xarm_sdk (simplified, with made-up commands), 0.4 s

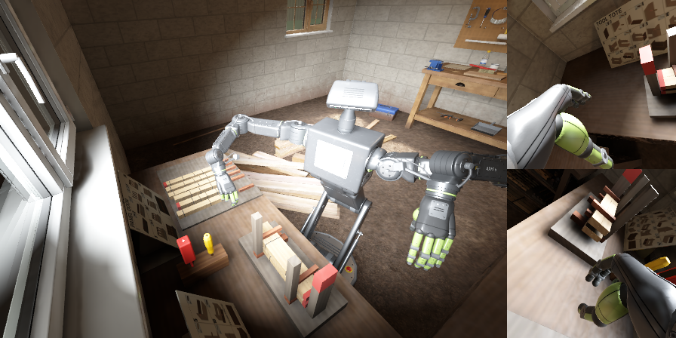R 448 -304 128, 1 1 -100, 28 96 1, 39, tips 15 20 124, 24 74 125, 6 73 125, -10 40 66, -22 39 59. L 386 382 362, 0 0 -100, -97 -26 0, 96, tips 15 12 123, 21 -106 124, 4 -106 125, -13 -107 122, -28 -104 102. Base. Camera 940 350 896, -57 -57 -59, -69 72 -3
right.set_servo_cartesian([447.6, -304.1, 128.2, 179.5, 0.2, 163.6])
right.set_gripper_position(341)
right.move_thumb(15.4, 20.0, 124.2)
right.move_index(23.8, 73.5, 125.3)
right.move_middle(6.3, 73.5, 125.4)
right.move_ring(-9.6, 39.9, 65.8)
right.move_little(-21.7, 39.4, 59.3)
left.set_servo_cartesian([386.0, 381.9, 361.6, 179.8, 0.1, -75.1])
left.set_gripper_position(850)
left.move_thumb(15.0, 12.0, 123.1)
left.move_index(21.1, -105.6, 124.2)
left.move_middle(4.0, -106.2, 125.3)
left.move_ring(-12.6, -106.9, 121.5)
left.move_little(-28.2, -104.4, 102.2)
base.move(0.0, 0.0, 0.0)

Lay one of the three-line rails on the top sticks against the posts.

right.set_servo_cartesian([461.2, -415.7, 102.1, 180.0, 0.1, 164.3])
right.move_thumb(15.5, 19.8, 124.2)
right.move_index(23.8, 73.8, 125.2)
right.move_ring(-9.6, 39.9, 65.0)
right.move_little(-21.7, 39.8, 59.1)
left.set_servo_cartesian([386.0, 381.8, 361.0, 179.7, 0.1, -75.1])
